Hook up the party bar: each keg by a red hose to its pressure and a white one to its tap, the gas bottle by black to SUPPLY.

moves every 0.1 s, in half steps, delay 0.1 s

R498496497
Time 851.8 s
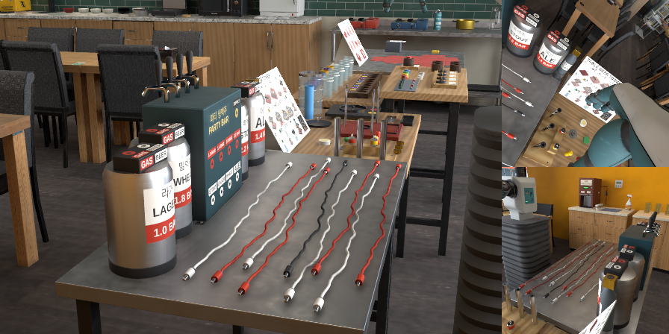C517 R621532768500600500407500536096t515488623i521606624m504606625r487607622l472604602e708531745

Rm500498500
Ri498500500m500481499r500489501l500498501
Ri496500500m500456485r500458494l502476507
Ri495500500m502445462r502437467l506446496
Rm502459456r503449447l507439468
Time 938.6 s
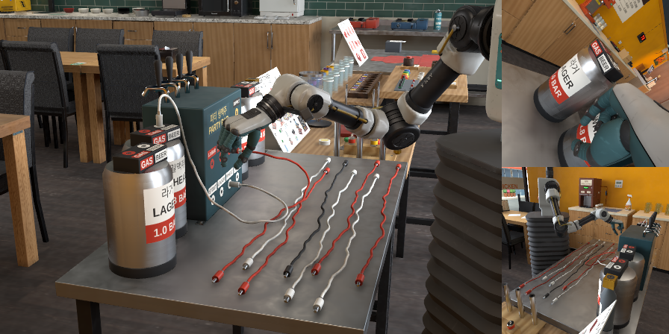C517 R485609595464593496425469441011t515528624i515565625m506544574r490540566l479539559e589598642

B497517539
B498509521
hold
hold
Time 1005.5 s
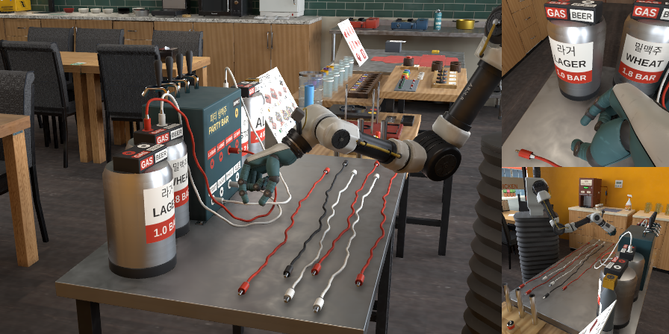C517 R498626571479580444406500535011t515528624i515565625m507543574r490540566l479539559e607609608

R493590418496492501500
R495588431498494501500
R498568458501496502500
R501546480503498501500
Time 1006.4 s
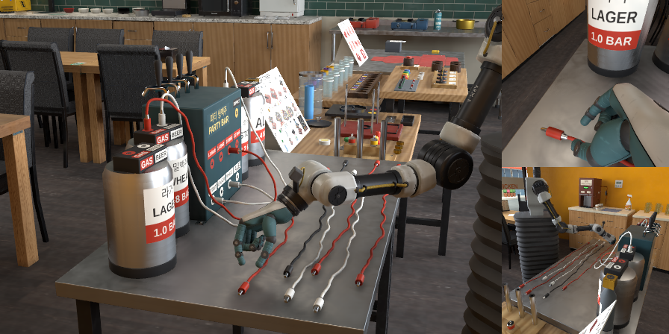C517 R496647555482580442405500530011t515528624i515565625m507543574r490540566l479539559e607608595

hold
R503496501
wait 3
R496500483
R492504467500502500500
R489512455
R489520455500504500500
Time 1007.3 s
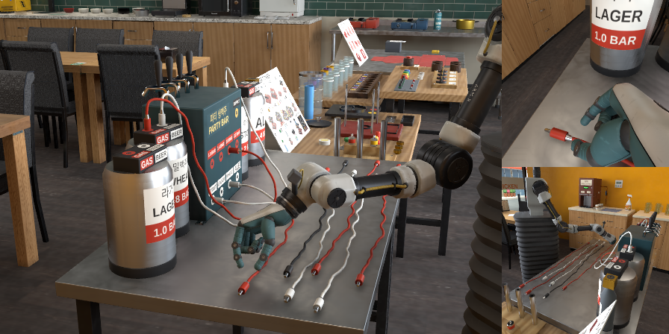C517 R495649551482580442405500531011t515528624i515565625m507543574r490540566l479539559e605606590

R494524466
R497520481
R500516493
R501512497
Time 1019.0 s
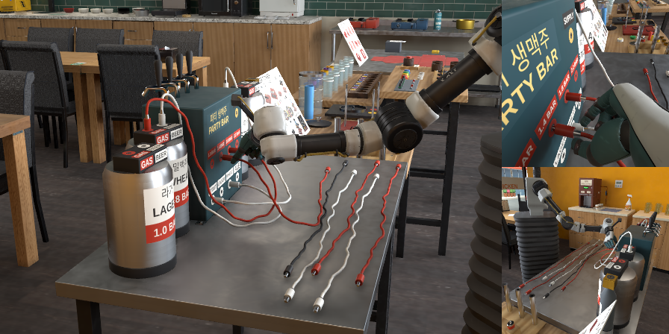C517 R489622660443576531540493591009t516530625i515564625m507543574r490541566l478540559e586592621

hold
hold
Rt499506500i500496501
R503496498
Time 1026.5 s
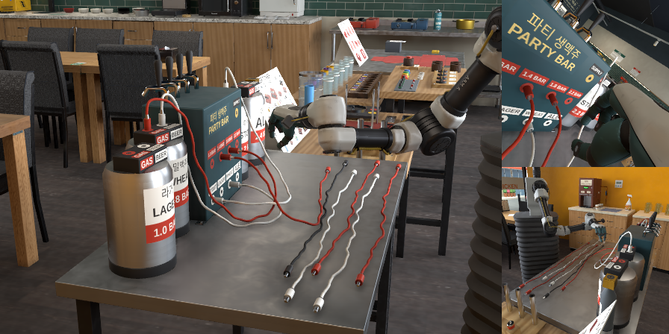C517 R515608659474584548451445568011t515528624i515566625m506543574r490540566l479539559e612601649

B505460456
B506454449
B506450445
B506449443
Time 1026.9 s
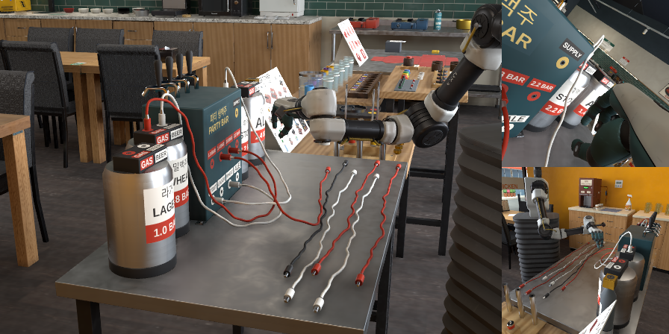C517 R519609696481584551461446574011t515528624i515566625m506543574r490540566l479539559e615601673

B505451446
B505456451
B504462458
B504471467
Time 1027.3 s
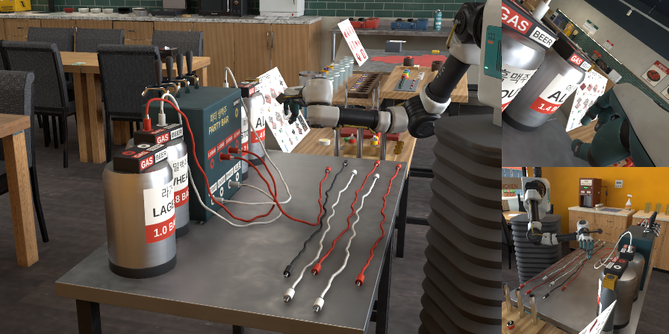C517 R530609736489584553473446580011t515528624i515566625m506543574r490540566l479539559e621601696

B503481479
B501492491
hold
hold
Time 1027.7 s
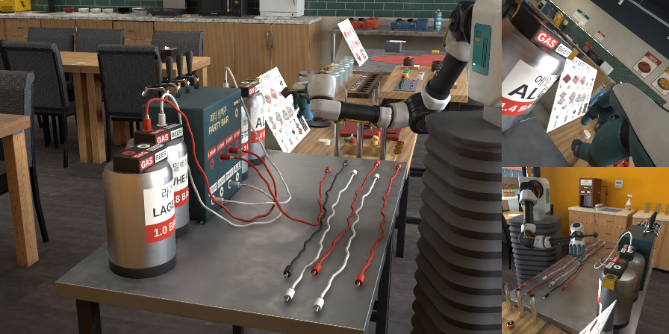C517 R536609748492584554478446581011t515528624i515566625m506543574r490540566l479539559e624602701

hold
hold
hold
hold
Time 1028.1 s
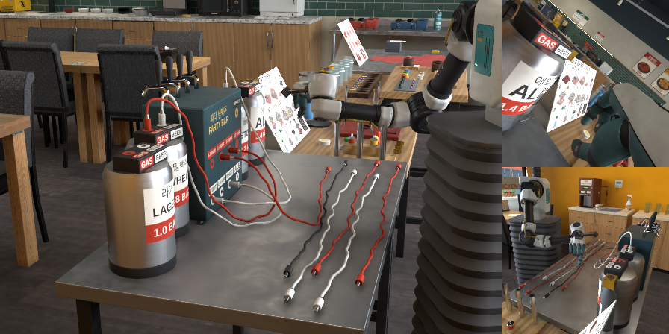C517 R536609748492584554478446581011t515528624i515566625m506543574r490540566l479539559e624601702

R501496497
hold
hold
hold
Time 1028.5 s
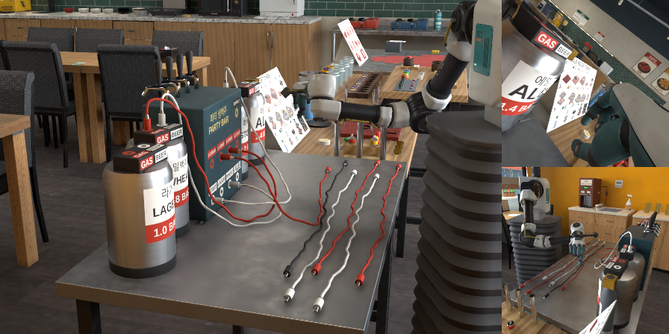C517 R536609748492584554478446581011t515528624i515566625m506543574r490540566l479539559e624601702

R508508494502494492500
R518520490504486481500
R528536484506476469500
R536546478506470462500
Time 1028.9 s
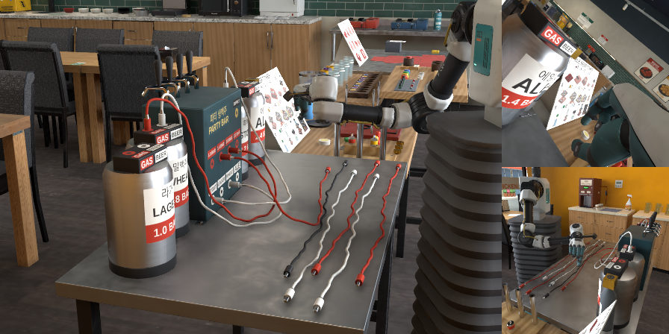C517 R538612747496583555467447578011t515528624i515566625m506543574r490540566l479539559e629602702

R544554475507466457500
R544554475506464455500
R544554475506462455500
R542554477506462455500
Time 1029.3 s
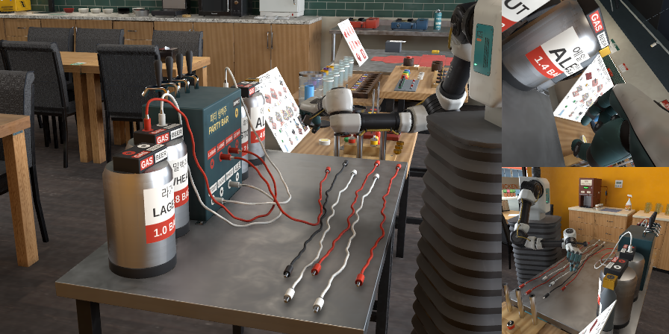C517 R548624742508580560433460563011t515528624i515566625m506543574r490540566l479539559e642602703

R543556478504462456500
R542556479504462456500
R537552483505462461500
R527546487504464466500
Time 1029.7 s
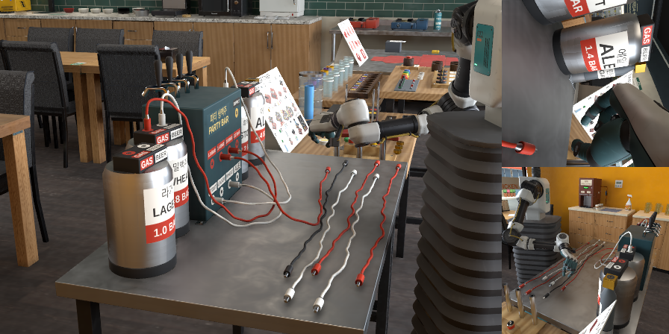C517 R557637738515573567409484538011t515528624i515566625m506543574r490540566l479539559e652600704

R518536490502472474500
R507524496500480483500
R501510497
hold
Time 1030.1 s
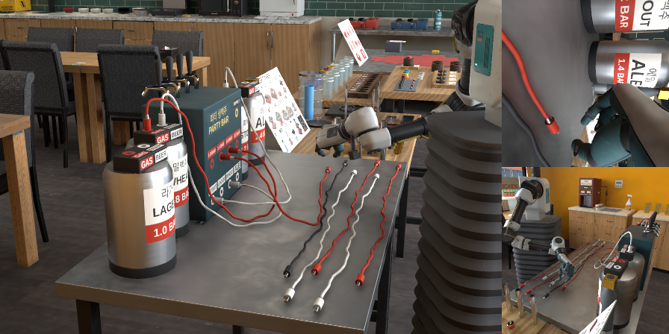C517 R560644737514569571402500520011t515528624i515566625m506543574r490540566l479539559e656598705

hold
R499498498500500500500
hold
R498508501
R498528504500502500500
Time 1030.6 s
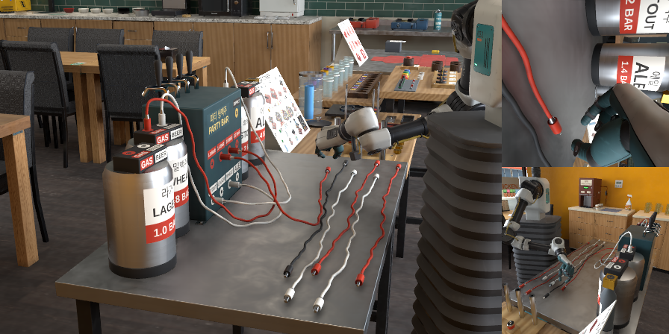C517 R560645737514569571402500520011t515528624i515566625m506543574r490540566l479539559e656599705

R496542505499504498500
R498542504
R498532501
R500524500
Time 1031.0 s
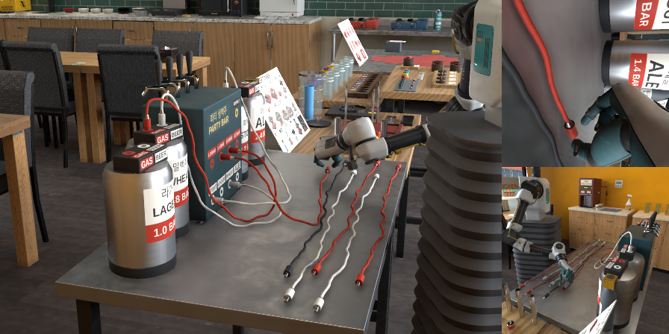C517 R560654738516570570402501522011t515528624i515566625m506543574r490540566l479539559e654603699

R499514498
hold
hold
R499498498t500504500i500497500
hold
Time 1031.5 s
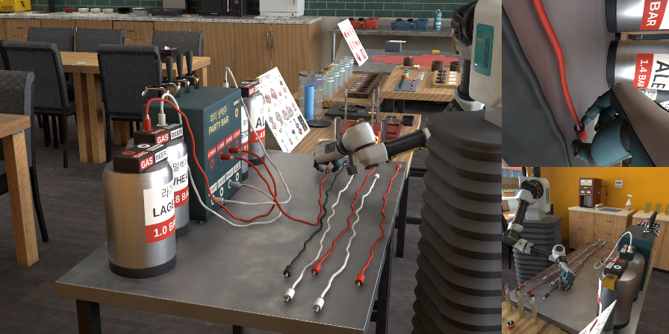C517 R560656738516570570402501522011t515528624i515566625m506543574r490540566l479539559e653604698

Rt500504500i500496500
Rt500504500i500496500
Rt500504500i500496500
Rt500504500i500495500
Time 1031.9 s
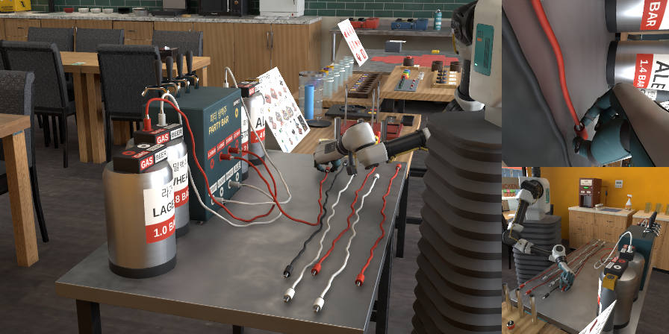C517 R559656738516570570402501522005t515533624i515563626m506543574r490540566l479539559e653604698

Rt501500500i500498500
Rt501506498i501493498m500500499r500500499l500500499
Rt501512496i502487495m500500497r500500497l500500497
Rt501516494i503483494
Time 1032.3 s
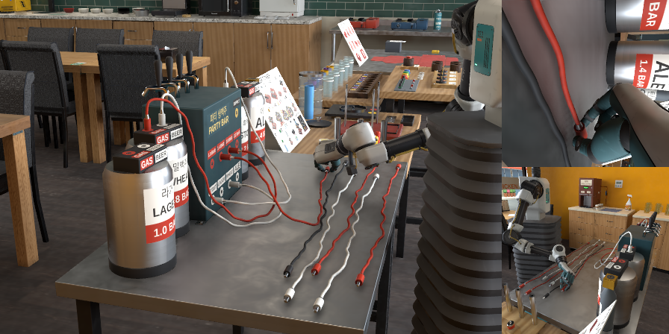C517 R559656738516570570402500522003t515534624i515562626m506543573r490540565l479539559e653604698

R502498499m500500497r500500497l501500497
R502490499m500500497r500500497l501501497
R500482500m500500497
R497470499t501510497i502489497m500500497r500500497l500500498
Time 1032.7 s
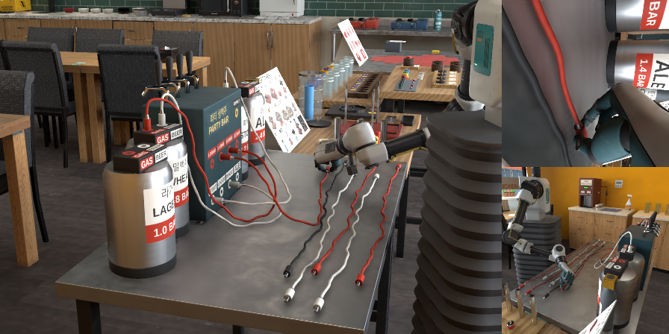C517 R560655738516570570402501522002t515535624i516561625m506543570r490540561l479540555e654603699

R498466497t501506498i501493498m500500497r500500497l500500498
R499474496m500500497r500501498
Rm500500497l500501499
R499496498m500501498r499501499l500501499
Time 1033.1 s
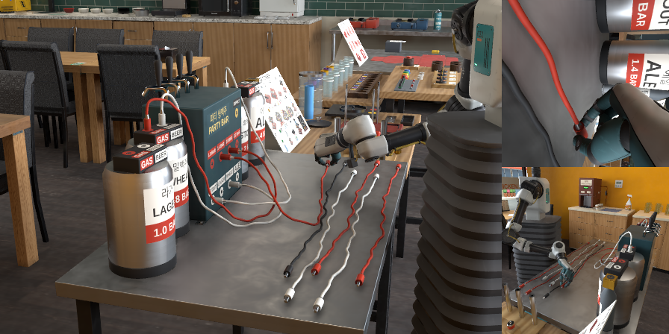C517 R560650738516570570402501522003t515534624i516561625m506544566r491540558l479540553e654601702

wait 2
Rr500502499l500501500
hold
R496498498
hold
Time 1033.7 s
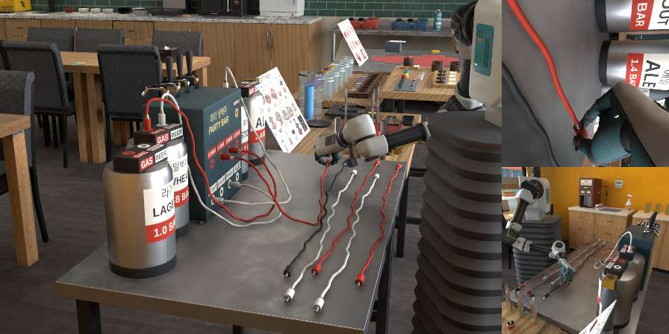C517 R559650738516570570402501522003t515534624i516561625m506545564r490542557l478542552e654601702

hold
hold
R496476501503504505500t501508498m500500499
R492452506506508513500i501492498l500500499
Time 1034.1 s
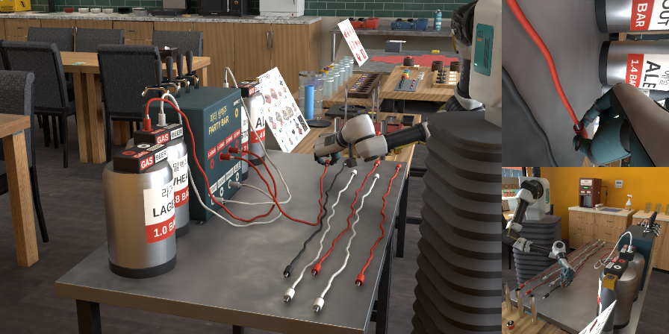C517 R559648739516569570403499523003t515534624i516561625m506545564r490543557l478542552e654601702

R478426515510516525500
R465410523511522538500r500501499
R454402531512524547500
R448400537512524550500t501509498m500501499
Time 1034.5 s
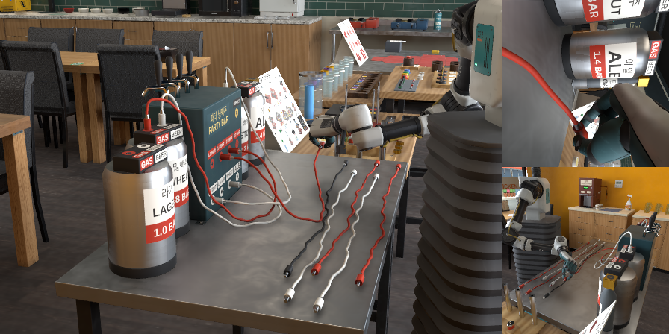C517 R552631744508567573411472535003t515534624i516561626m506545564r490543556l478542551e649598707

R443400541509522552500t501511497i501490497
R440402543504520553500t501513496i501488496
R438404544497518553500t501514495i502486495
R434402545492516553500t502516494i503485494
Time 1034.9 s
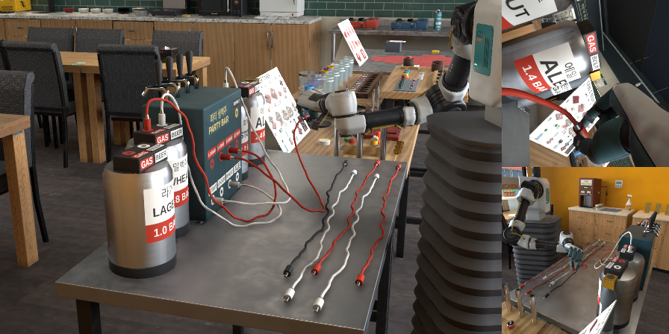C517 R539610753493566575434441547003t515535624i515560625m506545563r490543556l478542551e638594712

R432402546487512552500t502514495i502487495
R434406545480508552500t502512496i502489496
R434410542473506549500t502510497i501491497
R435418539468502546500t502512496i502489496
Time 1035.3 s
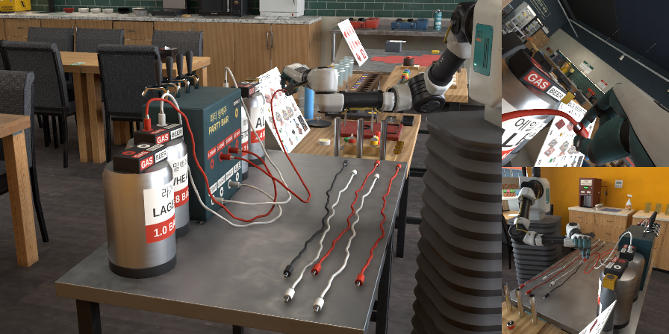C517 R523591763472571565464429561003t515534624i516560625m506545563r490543556l478542551e625588717

R438430537463498542500t503514496i502487496
R441442535458496538500t503516495i502485495
R444454531452494532500t503518494i502483494
R446466527450490529500t503519493i503482493
